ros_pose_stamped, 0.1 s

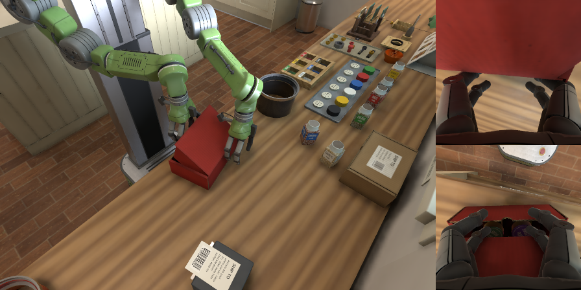R 395 -70 86, 9 3 -100, -26 97 0, 68, tips 18 -42 146, 18 42 147, -18 41 146, -18 -42 147. L 556 23 38, 9 -16 -98, -23 96 -17, 67, tips 18 42 146, 18 -41 147, -18 -42 147, -18 42 146. Base. Camera 876 -412 727, -44 46 -77, 72 70 0
right_pose: {position: {x: 0.3952, y: -0.0695, z: 0.0860}, orientation: {x: -0.130, y: 0.990, z: 0.007, w: 0.046}}
right_gripper: {position: 0.0680}
right_thumb: {thumb_x: 0.0184, thumb_y: -0.0421, thumb_z: 0.1463}
right_index: {index_x: 0.0184, index_y: 0.0419, index_z: 0.1468}
right_middle: {middle_x: -0.0184, middle_y: 0.0412, middle_z: 0.1463}
right_ring: {ring_x: -0.0184, ring_y: -0.0425, ring_z: 0.1467}
left_pose: {position: {x: 0.5557, y: 0.0234, z: 0.0381}, orientation: {x: -0.117, y: 0.989, z: -0.083, w: 0.035}}
left_gripper: {position: 0.0669}
left_thumb: {thumb_x: 0.0184, thumb_y: 0.0415, thumb_z: 0.1462}
left_index: {index_x: 0.0184, index_y: -0.0414, index_z: 0.1468}
left_middle: {middle_x: -0.0184, middle_y: -0.0417, middle_z: 0.1467}
left_ring: {ring_x: -0.0184, ring_y: 0.0416, ring_z: 0.1464}
base: {forward: 0.0000, left: 0.0000, turn_left: 0.000}

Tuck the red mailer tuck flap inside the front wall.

right_pose: {position: {x: 0.3978, y: -0.0687, z: 0.0718}, orientation: {x: -0.130, y: 0.989, z: 0.008, w: 0.066}}
right_gripper: {position: 0.0685}
right_thumb: {thumb_x: 0.0181, thumb_y: -0.0415, thumb_z: 0.1460}
right_index: {index_x: 0.0184, index_y: 0.0422, index_z: 0.1469}
right_middle: {middle_x: -0.0184, middle_y: 0.0423, middle_z: 0.1463}
right_ring: {ring_x: -0.0184, ring_y: -0.0417, ring_z: 0.1467}
left_pose: {position: {x: 0.5546, y: 0.0227, z: 0.0389}, orientation: {x: -0.115, y: 0.989, z: -0.083, w: 0.036}}
left_gripper: {position: 0.0691}
left_thumb: {thumb_x: 0.0184, thumb_y: 0.0416, thumb_z: 0.1462}
left_index: {index_x: 0.0184, index_y: -0.0435, index_z: 0.1458}
left_middle: {middle_x: -0.0184, middle_y: -0.0420, middle_z: 0.1467}
left_ring: {ring_x: -0.0184, ring_y: 0.0419, ring_z: 0.1464}
